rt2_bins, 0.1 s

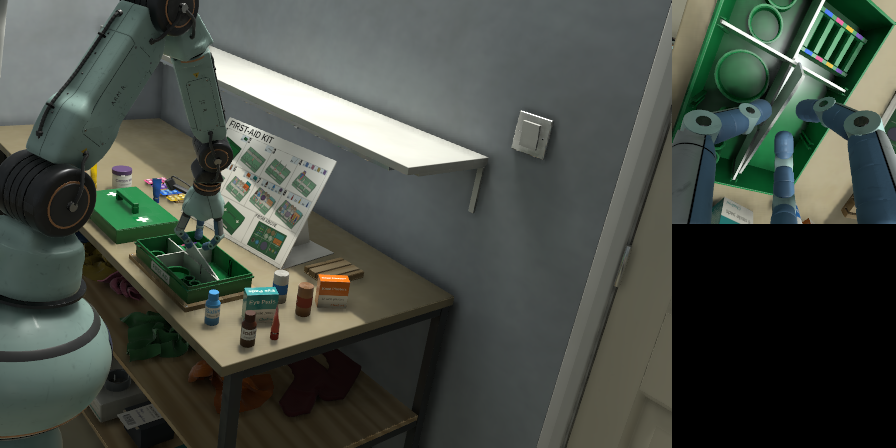R 377 197 95, 8 27 -96, 100 -3 7, 26, tips 0 -21 147, 18 10 146, -18 10 146. Base. Camera -371 -1101 779, 62 69 -38, 77 -62 14

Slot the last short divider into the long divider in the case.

0 128 129 126 128 128 128 208 128 128 128 128 128 128 128 128 128 128 128 128
